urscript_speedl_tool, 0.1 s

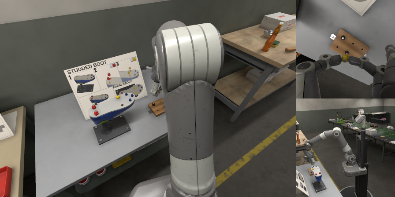R 63 552 592, 0 100 1, 51 0 86, 15, tips 0 -21 158, 30 107 171, 0 16 160, -30 109 170. Base. Head -14 46. Camera 693, 0 72 70, 100 0 0

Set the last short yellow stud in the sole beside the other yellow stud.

speedl(in_tool([0.010, -0.211, -0.172, -0.02, 0.02, 0.79]), a=5)
rq_move(254)
set_thumb([0.000, 0.000, 0.000])
set_index([0.000, 0.000, 0.000])
set_middle([0.000, 0.000, 0.000])
set_ring([0.000, 0.000, 0.000])
set_base([0.000, 0.000, 0.00])
set_head([0.00, 0.00])
